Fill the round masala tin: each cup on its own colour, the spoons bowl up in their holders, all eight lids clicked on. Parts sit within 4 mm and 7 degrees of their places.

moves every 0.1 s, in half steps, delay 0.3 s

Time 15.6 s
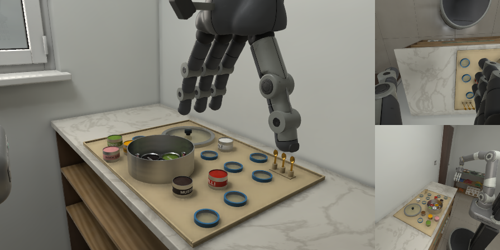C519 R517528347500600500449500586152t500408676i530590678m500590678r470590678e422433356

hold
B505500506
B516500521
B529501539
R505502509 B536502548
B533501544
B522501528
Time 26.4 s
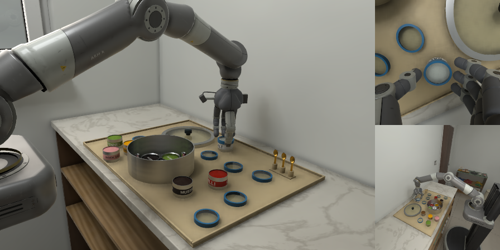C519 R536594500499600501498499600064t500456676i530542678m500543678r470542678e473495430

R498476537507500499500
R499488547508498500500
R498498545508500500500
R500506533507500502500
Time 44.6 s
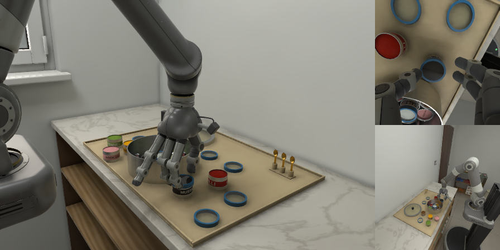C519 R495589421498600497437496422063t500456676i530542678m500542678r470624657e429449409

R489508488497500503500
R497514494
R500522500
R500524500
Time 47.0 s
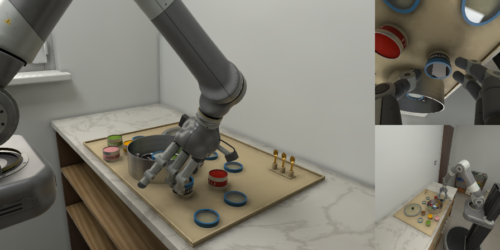C519 R499593424471591528437504422064t500455676i530543678m500542678r470625657e449460414

R499504501t500505500i500495500m500495500
Rt500501500i500499500m500499500
Rt500502500i500498500m500498500r500497503
Rt500502499r500494505
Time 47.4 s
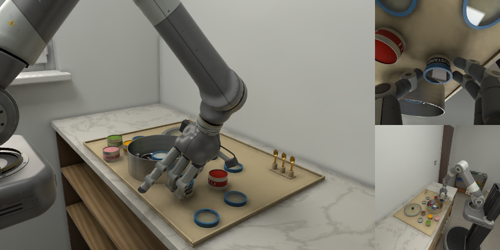C519 R499596424471591529437504423058t500458676i530539678m500539678r470625657e452462415

Rt500503499i500497499m500497499r500494505
R500496500t500503499r500495504
R500474500m500497500r500495504
R499446501r500495504
R492416512m500496500r500496503
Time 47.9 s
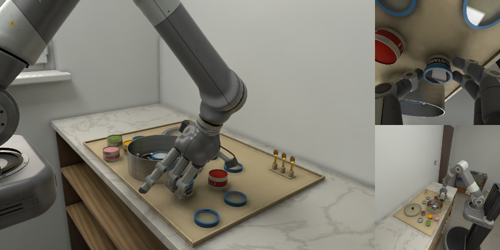C519 R499596424471591529437504423056t500460676i530536678m500539678r470619662e452461415

R486398529t500502500
R473404551500502500500
R462420572
R454446590500502503500t500503500r500499501
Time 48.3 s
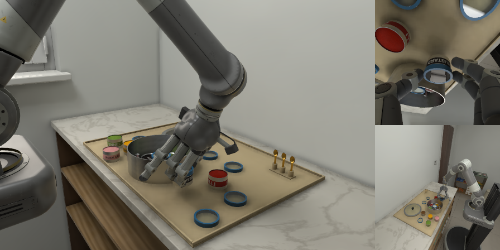C519 R498582426471591529437504423055t500460675i530535677m500539678r470614666e441453409

R450470599500504503500
R447488605500504500500
R444498605501504499500r500501499
R444508605503504500500
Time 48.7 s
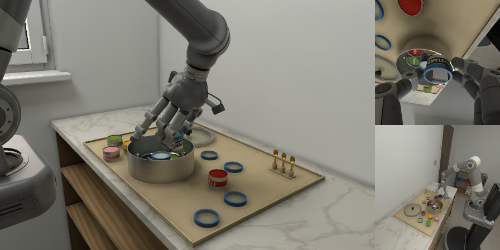C519 R491567440472591529435504424055t500460676i530535677m500539678r470613666e430448405

R450522599501504501500
R464540573r500499500
R478550544
R491534519r500497502
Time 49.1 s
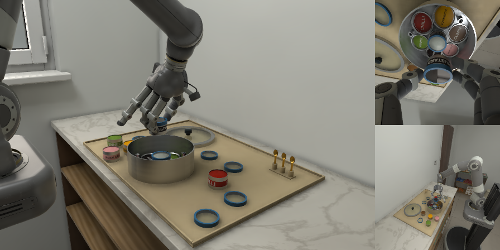C519 R477567466472591530433504426055t500460676i530535677m500539678r470613666e423448410

hold
hold
hold
hold
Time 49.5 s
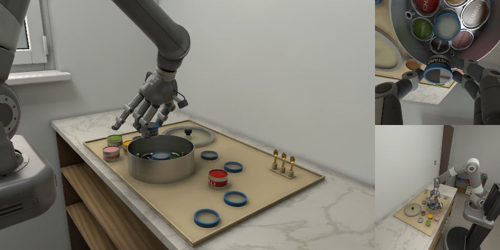C519 R472575475472591530432504427055t500460676i530535677m500539678r470611667e423451416

hold
hold
hold
hold
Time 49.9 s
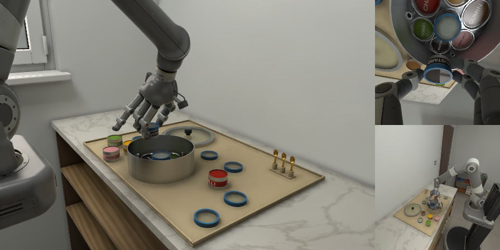C519 R472575475472591530432504427055t500460676i530535677m500539678r470610668e423451416

hold
R500514500
R501530499
R501542499
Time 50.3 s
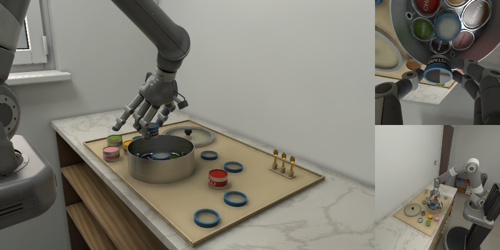C519 R472575475472591531432504427055t500460676i530535677m500539678r470610668e423451416

R501546499
R499544499
R499542499
R500534500
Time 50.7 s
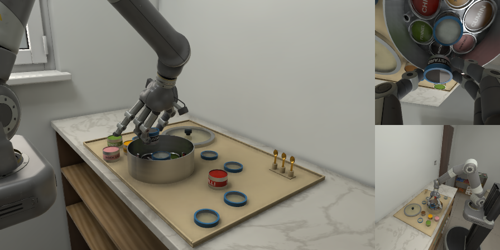C519 R472582475472591530432504426055t500460676i530535677m500539678r470610668e426454421

R501528499
R500522500
R500516500t500502499m500497499
R500508500t500501500m500499500
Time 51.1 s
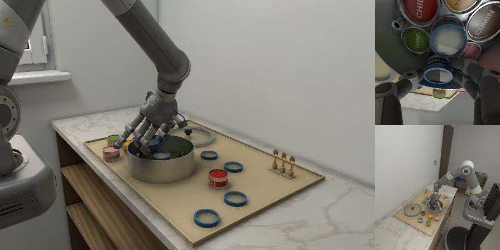C519 R472591475472591530432504427055t500460676i530535677m500539678r470610668e429457425

Rt500499500i500501500m500501500
Rt500498500i500503500m500502500
Rt500497500m500502500
hold
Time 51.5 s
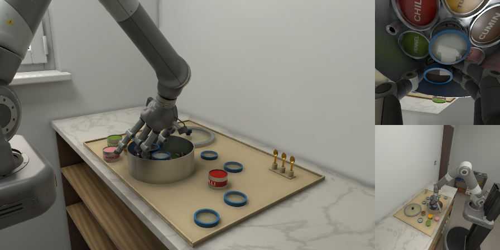C519 R472594475472591531432504427056t500460676i530535677m500539678r470610668e430459427

Ri500502500r500502499
Ri500502500m500499500r500508494
Rr500510492
Rr500510492
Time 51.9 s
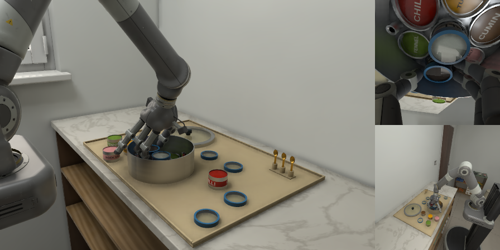C519 R472594475472591531432504427060t500458676i530538677m500541678r470611668e430458427

Ri500501501
R500494500t500496500i500505501m500504500r500504497
R500462500r500502498
R502430496r500501499
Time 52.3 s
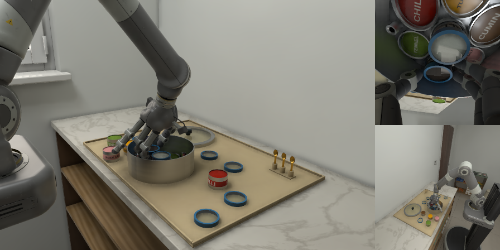C519 R472594475472591531432504427060t500457676i530540677m500541678r470621660e430458427

R510426478497502497500r500501499
R524442454496504496500
R538468425493506495500
R549488399489510494500
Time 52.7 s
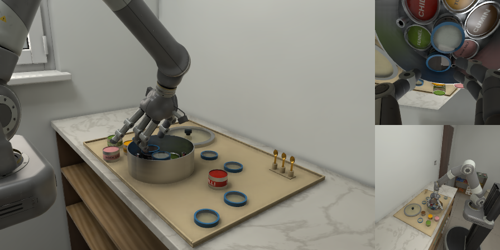C519 R473584474473591531432505427067t500454676i530544678m500544678r470624658e427455422

R552498391488510492500
R554500392486510491500
R554500392483512491500
R554500389482514489500
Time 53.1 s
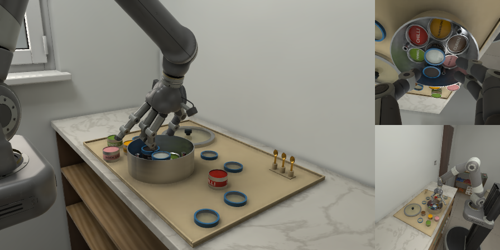C519 R484578452481595526427504432067t500454676i530544678m500544678r470625657e425449410

R554502389482512489500
R554504392483512491500
R555512394482512492500
R555520394482512492500
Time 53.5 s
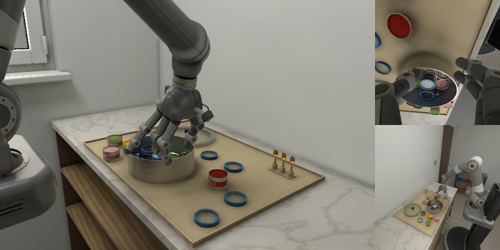C519 R496577428490598516421502438067t500454676i530544678m500544678r470625657e427447406

R550538401483510491500
R544558412485510492500
R531570439490506495500
R517570468494504497500
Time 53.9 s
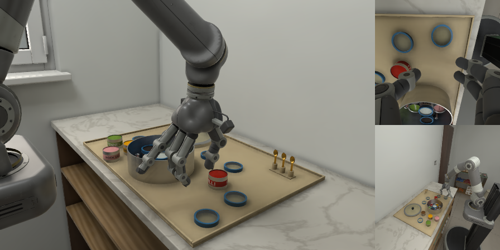C519 R508582405497600505416500445067t500454676i530544678m500544678r470625657e434451409

R505544488
hold
R499500501
hold
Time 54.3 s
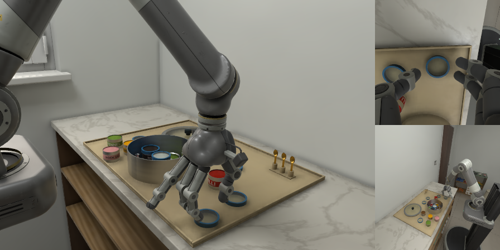C519 R512595396499600500414499449067t500454676i530544678m500544678r470625657e444457414

R501502501
R501512501
R500522500
R500524500
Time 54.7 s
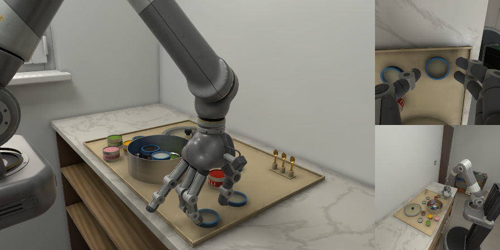C519 R512596396499600500414500449067t500454676i530544678m500544678r470625657e445457415

R499520501t500504500i500496500m500496500
R500514500499500499500t500505500i500495500m500495500
R500510500t500505500i500495500m500495500
Rt500505500i500495500m500495500
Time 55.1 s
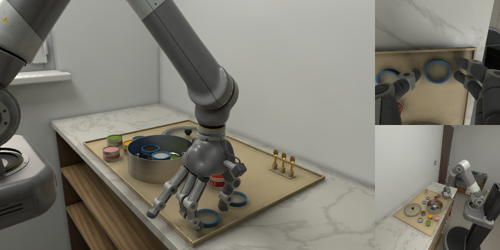C519 R512600396499600500414499448067t500454676i530544678m500544678r470625657e447459416

Rt500501500i500499500m500499500
R500502500t500504499i500497499m500496499r500497503
Rt500504499i500496499m500495499r500493506
R500498500r500493506
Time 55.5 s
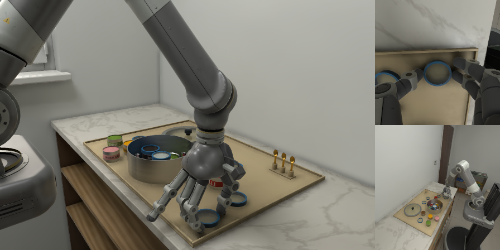C519 R512602396500600499414499449057t500459676i530539678m500540678r470625657e448460417

R499472501500498500500r500493505
R494444508500496500500t500503500r500493505
R474422528500490500500t500504500r500493505
R455414549500486500500r500492505
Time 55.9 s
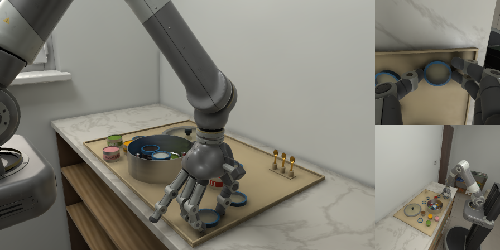C519 R512599396500600499415499448055t500460675i530535677m500539678r470617663e446459416

R437430568500480500500i500499500
R428452581500476503500m500495499r500495503
R422472590500474503500
R417484594499472501500
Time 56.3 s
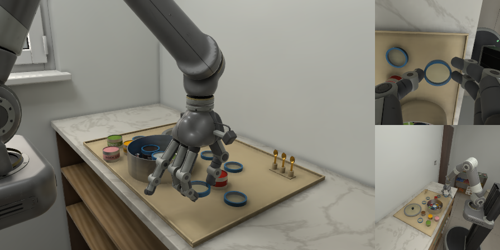C519 R505584404501600500419500441054t500461676i530535677m500539678r470609669e433451411

R415492593499470501500
R415498593501468501500
R417500594501468501500
R417500594501470501500
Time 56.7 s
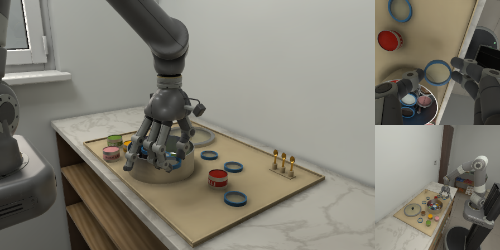C519 R485578426500600499435499424054t500461676i530534677m500538678r470606671e415444401

R416500595501470501500
R415500593501470501500
R416500592501472501500
R417504594501472501500
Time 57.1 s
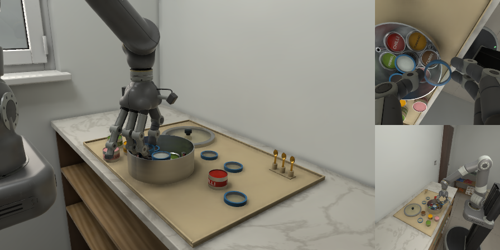C519 R466578447500600499456499410054t500461676i530534677m500538678r470606671e409443400

R419516592501474501500
R423530588501478501500
R444548564501484501500
R468560537501490501500
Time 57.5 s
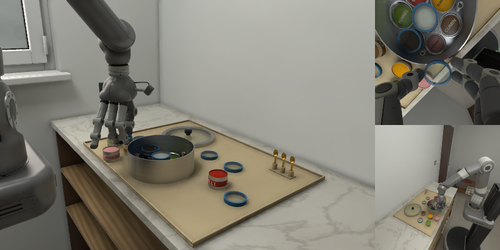C519 R450579465500600499473499404054t500461676i530534677m500538678r470606671e405445404

R488544516501494501500
hold
hold
hold
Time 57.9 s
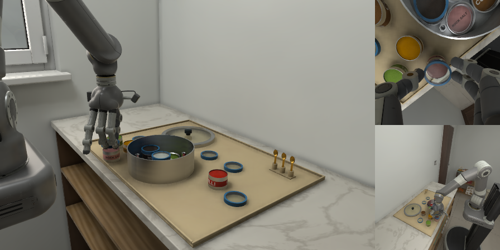C519 R438590477500600498485498401054t500461676i530534677m500538678r470606671e399451420

R501500499
hold
R501502499
R503506500
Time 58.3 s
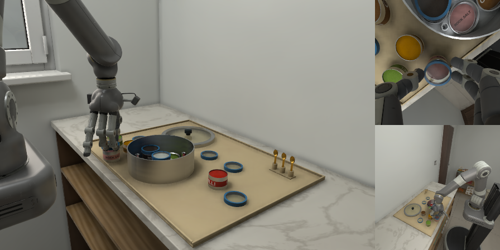C519 R438590477500600499485499401054t500461676i530534677m500538678r470606671e399451420

R503510500
R501512499
R501512499
R500510500
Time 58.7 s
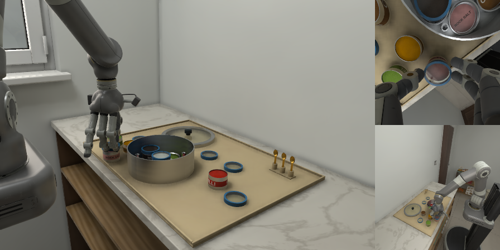C519 R439591477500600499485499401054t500461676i530534677m500538678r470606671e400452420

R500506500501500499500t500502500m500497500
Rt500501500m500499500
Rt500499500i500502500m500501500
Rt500497500i500503500m500503500
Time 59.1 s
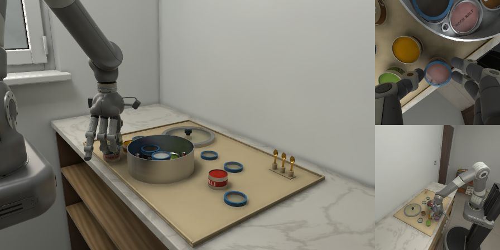C519 R439594477500600499485499401054t500461676i530534677m500538678r470606671e400453422

Rt500496500i500505500m500504500
Rt500495500m500504500
Ri500505500m500501500r500508495
Rr500513491
R500494500i500503501r500514490
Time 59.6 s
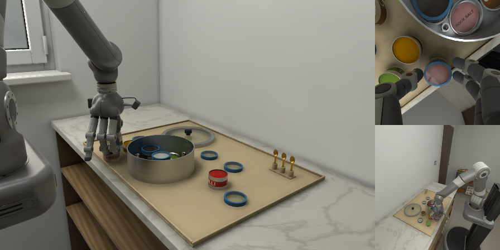C519 R439594477500600500485500401060t500458676i530537677m500542678r470606671e400452422

R500484497r500511492
R498476489499500501500r500507494
R493476471494500503500
R492482459491500502500r500502498
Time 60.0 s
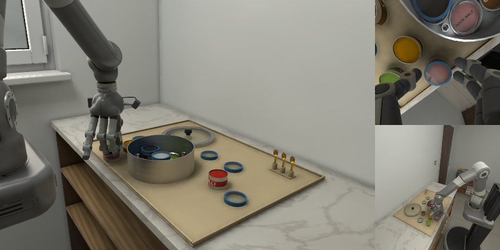C519 R439593477500600500485500401064t500456676i530542678m500543678r470619662e400452422

R492492453490502501500
R494500460490500501500
R496506474
R498512489497500500500
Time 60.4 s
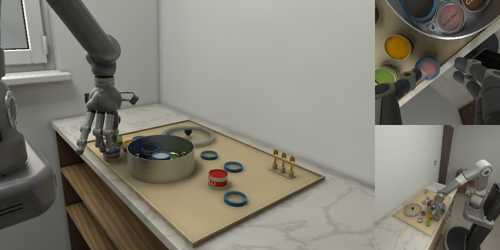C519 R438588470499600495485495401064t500455676i530542678m500543678r470624657e400449416

R499518496
R500520500
R500524500
R500528497
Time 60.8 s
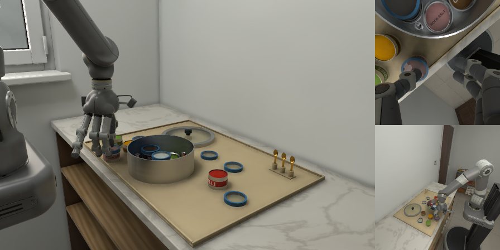C519 R437590465499600492485492402063t500456676i530542678m500543678r470624657e399449415

hold
R500514494t500495502
R500494494
R503482506495502510500t500494503e500504508
